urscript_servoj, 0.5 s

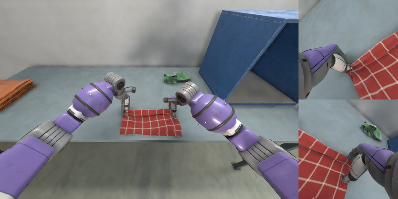R joints 66 32 -45 101 30 -87 44, 537 -135 837, -17 0 -99, 99 0 -17, 65, tips 15 7 124, 21 87 125, 4 87 125, -13 88 122. L joints 75 25 -47 83 41 -93 37, 551 135 831, -41 0 -91, -91 0 41, 0, tips 17 -43 124, 21 -54 127, 4 -46 125, -13 -47 122. Torso joints 422. Base. Head 0 45. Camera 171 0 1305, 71 0 -71, 0 -100 0
servoj([1.1484, 0.5514, -0.7854, 1.7710, 0.5296, -1.5234, 0.7725]) # right
rq_move(83) # right
set_thumb([0.015, 0.007, 0.124]) # right
set_index([0.021, 0.087, 0.125]) # right
set_middle([0.004, 0.087, 0.125]) # right
set_ring([-0.013, 0.088, 0.122]) # right
servoj([1.3067, 0.4444, -0.8119, 1.4463, 0.7223, -1.6192, 0.6442]) # left
rq_move(255) # left
set_thumb([0.017, -0.043, 0.124]) # left
set_index([0.021, -0.054, 0.127]) # left
set_middle([0.004, -0.046, 0.125]) # left
set_ring([-0.013, -0.047, 0.122]) # left
set_torso([0.422])
set_base([0.000, 0.000, 0.0000])
set_head([-0.0006, 0.7841])

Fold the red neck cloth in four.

servoj([1.0446, 0.6186, -0.8233, 1.8969, 0.3820, -1.4110, 0.8695]) # right
set_middle([0.004, 0.086, 0.125]) # right
set_ring([-0.013, 0.087, 0.122]) # right
servoj([1.3060, 0.4437, -0.8129, 1.4445, 0.7217, -1.6184, 0.6436]) # left
set_thumb([0.021, -0.085, 0.098]) # left
set_index([0.018, -0.024, 0.111]) # left
set_middle([0.006, -0.034, 0.117]) # left
